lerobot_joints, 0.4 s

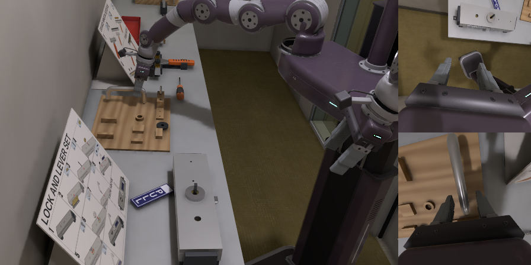R joints 58 104 -22 51 11 37 141, 389 -668 67, 19 -10 -98, -46 -89 0, 50. L joints 28 -18 49 106 31 44 98, 348 252 381, 22 -29 -93, -53 -84 14, 60. Torso joints 924. Base. Camera 969 685 879, -46 -69 -56, -86 50 8
{"right_j1.pos": 58.1, "right_j2.pos": 103.8, "right_j3.pos": -21.5, "right_j4.pos": 50.8, "right_j5.pos": 11.0, "right_j6.pos": 36.7, "right_j7.pos": 141.0, "right_grip.pos": 54, "left_j1.pos": 28.4, "left_j2.pos": -18.0, "left_j3.pos": 49.1, "left_j4.pos": 106.5, "left_j5.pos": 31.1, "left_j6.pos": 43.5, "left_j7.pos": 97.8, "left_grip.pos": 63, "t1.pos": 923.7, "forward.pos": 0.0, "left.pos": 0.0, "turn_left.pos": 0.0}

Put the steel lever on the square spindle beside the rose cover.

{"right_j1.pos": 59.7, "right_j2.pos": 100.8, "right_j3.pos": -23.4, "right_j4.pos": 65.2, "right_j5.pos": 38.5, "right_j6.pos": 21.0, "right_j7.pos": 112.7, "right_grip.pos": 54, "left_j1.pos": 28.4, "left_j2.pos": -18.0, "left_j3.pos": 49.1, "left_j4.pos": 106.5, "left_j5.pos": 31.1, "left_j6.pos": 43.5, "left_j7.pos": 97.9, "left_grip.pos": 63, "t1.pos": 923.7, "forward.pos": 0.0, "left.pos": 0.1, "turn_left.pos": 0.0}
